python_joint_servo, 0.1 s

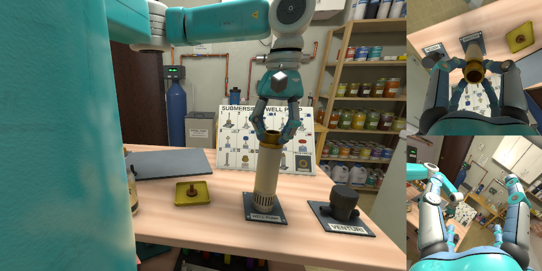R joints 76 13 -2 122 64 -84 125, 370 15 598, 31 95 -7, 91 -32 -25, 126, tips 0 -73 123, 72 0 123, 0 72 123, -72 0 123. L joints 69 71 -62 113 -88 90 -134, 423 301 192, -2 1 -100, -98 18 2, 42, tips 0 28 123, 28 0 123, 0 -28 123, -28 0 123. Torso joints 430. Base. Head 60 19. Camera 124 81 307, 48 82 -33, 86 -51 0
right.servo_j([1.321, 0.230, -0.030, 2.124, 1.121, -1.463, 2.181])
right.gripper.move(0.126)
right.move_thumb(0.000, -0.073, 0.123)
right.move_index(0.072, 0.000, 0.123)
right.move_middle(0.000, 0.072, 0.123)
right.move_ring(-0.072, 0.000, 0.123)
left.servo_j([1.210, 1.243, -1.085, 1.969, -1.539, 1.572, -2.339])
left.gripper.move(0.042)
left.move_thumb(0.000, 0.028, 0.123)
left.move_index(0.028, 0.000, 0.123)
left.move_middle(0.000, -0.028, 0.123)
left.move_ring(-0.028, 0.000, 0.123)
torso.move(0.430)
base.move(0.000, 0.000, 0.000)
head.move(1.041, 0.331)

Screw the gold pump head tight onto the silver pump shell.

right.servo_j([1.322, 0.230, -0.030, 2.123, 1.121, -1.463, 2.181])
left.servo_j([1.207, 1.245, -1.082, 1.971, -1.541, 1.573, -1.863])
